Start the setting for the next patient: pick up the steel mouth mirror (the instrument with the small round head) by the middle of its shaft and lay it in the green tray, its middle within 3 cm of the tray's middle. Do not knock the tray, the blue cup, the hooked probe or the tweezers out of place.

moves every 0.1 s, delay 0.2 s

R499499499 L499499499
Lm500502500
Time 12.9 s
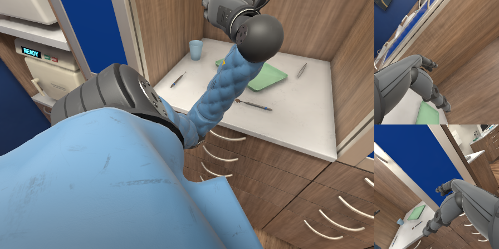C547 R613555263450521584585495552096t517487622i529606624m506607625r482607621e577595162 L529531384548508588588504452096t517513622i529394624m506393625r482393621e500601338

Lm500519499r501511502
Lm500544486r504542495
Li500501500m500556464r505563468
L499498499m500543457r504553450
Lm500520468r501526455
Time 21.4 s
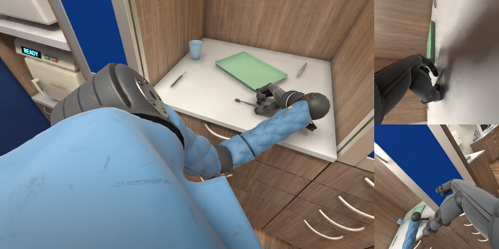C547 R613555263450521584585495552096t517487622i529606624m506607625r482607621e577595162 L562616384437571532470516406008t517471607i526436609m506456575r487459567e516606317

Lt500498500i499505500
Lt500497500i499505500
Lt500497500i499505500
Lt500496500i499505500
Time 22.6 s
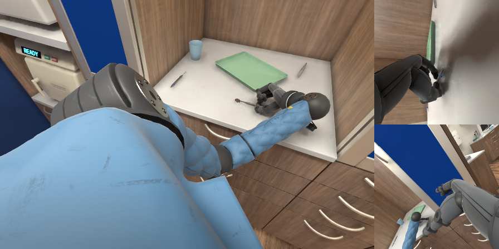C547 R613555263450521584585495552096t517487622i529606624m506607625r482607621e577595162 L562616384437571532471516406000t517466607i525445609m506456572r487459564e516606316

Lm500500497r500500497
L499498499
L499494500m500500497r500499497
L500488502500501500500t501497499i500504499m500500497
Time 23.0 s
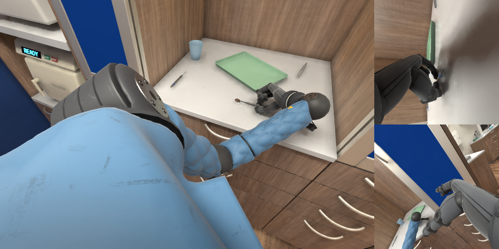C547 R613555263450521584585495552096t517487622i529606624m506607625r482607621e577595162 L562616384437571532470516406000t517466607i525445609m506456568r487459560e516606316

L501478509500503500500t501498499i500503499m500499498
L502472516500505500500m500500501r500500501
L504472527500508500500m500500502r500500502
L505475536500509500500t500498499m500500503
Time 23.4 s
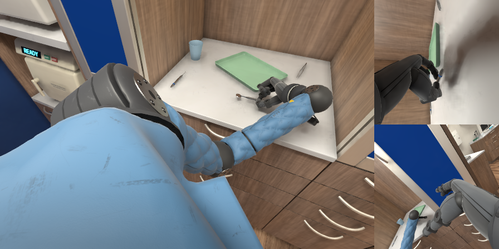C547 R613555263450521584585495552096t517487622i529606624m506607625r482607621e577595162 L563609387438571534467516407000t517466607i525445609m506456565r487458558e517605318

L505481542500510500500
L506487544500511499500
L506492545500511499500t501496499i500503498
L505497545500511500500i500504498m500500499
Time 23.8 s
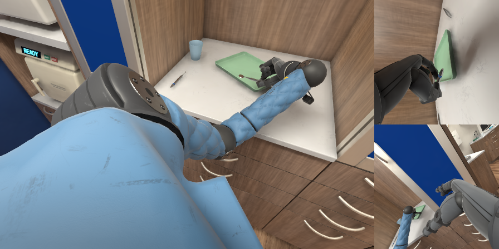C547 R613555263450521584585495552096t517487622i529606624m506607625r482607621e577595162 L566600403443571542454515412000t517467607i525446609m506456568r487458560e518599327

L504502544500511499500m500500498r500500499
L504506543501511499500t501495498m500500497r500499498
L503511542501510499500i500505497m500500497
L502517538500510499500r500499498
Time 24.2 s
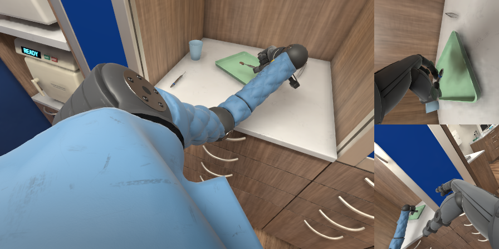C547 R613555263450521584585495552096t517487622i529606624m506607625r482607621e577595162 L569600424451571550441515421000t517466607i525446609m506456567r487458560e518592337

L502521529500508499500
L501522519501506499500
L500518510501504500500
L499515504500502500500
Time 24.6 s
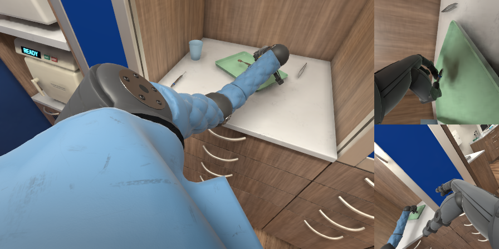C547 R613555263450521584585495552096t517487622i529606624m506607625r482607621e577595162 L571609439457571556432515428000t517466607i525446609m506456564r486457557e517586344

L499509500t501496499i500504498
L499505499t501498499i500503498m500500501
Lm500500502r500501502
Li500502499m500500503r500501503
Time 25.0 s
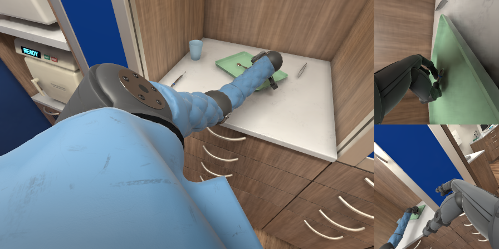C547 R613555263450521584585495552096t517487622i529606624m506607625r482607621e577595162 L571615442459571557430515430000t517466607i525446609m506456564r486457557e516585345

Lr500501503
hold
Lm500500501
L499499498t500499500i500501500m500501500
L499498498t500501500i500499500m500500499r500500499
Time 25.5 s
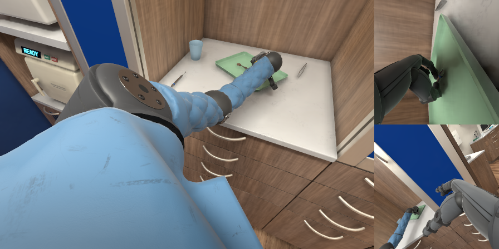C547 R613555263450521584585495552096t517487622i529606624m506607625r482607621e577595162 L571615442459571557430516430000t517467607i525446609m506456567r487458560e516585345

Lt500502500
L499496499t500502500i500498500
L499492499t500503500i500497500
L498485498t500505500i501492500m500500501r500500501
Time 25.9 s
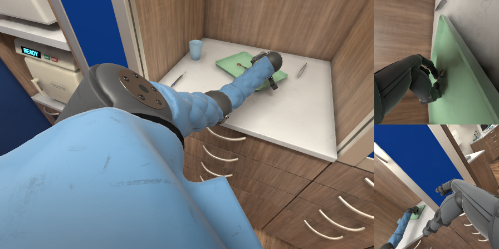C547 R613555263450521584585495552096t517487622i529606624m506607625r482607621e577595162 L571615442459571557430515430002t517468608i525445609m506456566r487458560e516585345

L497474495t500510500i501487500m500501505r500501504
L495466492t501513501i502484500m500500506r500501505
L492463488t501514504i502483502m500500506r500501505
L489464483t500510502m500500504
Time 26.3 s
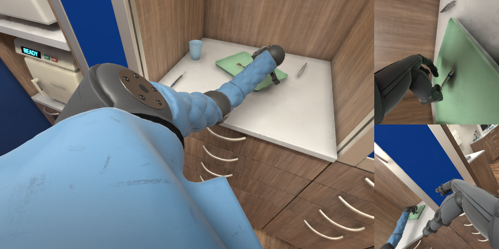C547 R613555263450521584585495552096t517487622i529606624m506607625r482607621e577595162 L570607441459571557430516430013t517475607i526435609m506456569r487459562e516585345

L486468478t500505501r500500502
L485472475
L484477472r500500501
L482480470
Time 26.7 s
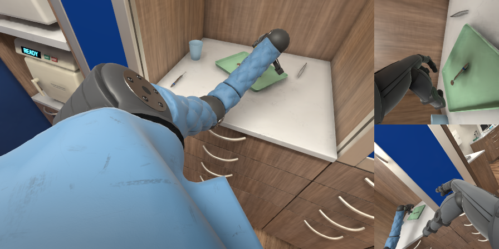C547 R613555263450521584585495552096t517487622i529606624m506607625r482607621e577595162 L565593433459571558430516431032t517487610i527421611m506456574r487460566e512589344

L483485473
L486489478
L492494487
L497498495
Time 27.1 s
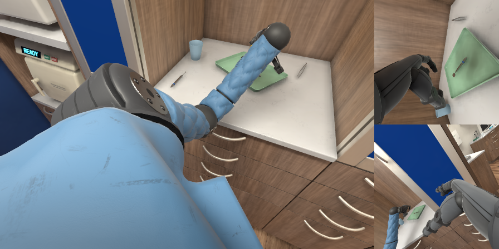C547 R613555263450521584585495552096t517487622i529606624m506607625r482607621e577595162 L558585422460571558430516431032t517487610i527420611m506456574r487460566e507595342

hold
hold
hold
hold
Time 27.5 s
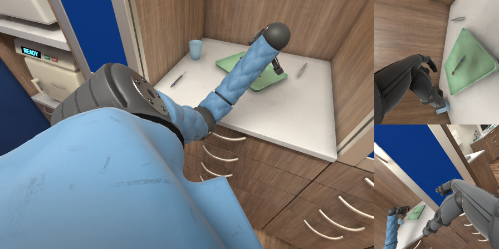C547 R613555263450521584585495552096t517487622i529606624m506607625r482607621e577595162 L557585420459571557430516430032t517487610i527420611m506456574r487460566e506596341

hold
hold
hold
hold
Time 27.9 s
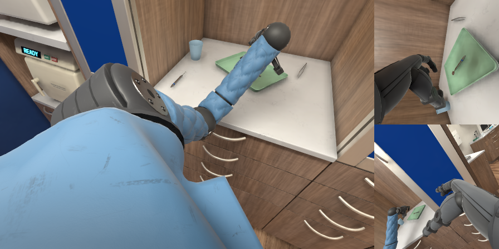C547 R613555263450521584585495552096t517487622i529606624m506607625r482607621e577595162 L557585420459571557430515430032t517487610i527420611m506456574r487460566e506596341

hold
hold
hold
hold
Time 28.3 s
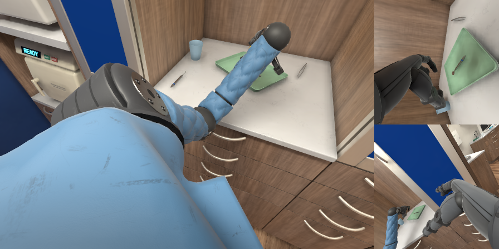C547 R613555263450521584585495552096t517487622i529606624m506607625r482607621e577595162 L557585420459571557430515430032t517487610i527420611m506456574r487460566e507596341

done
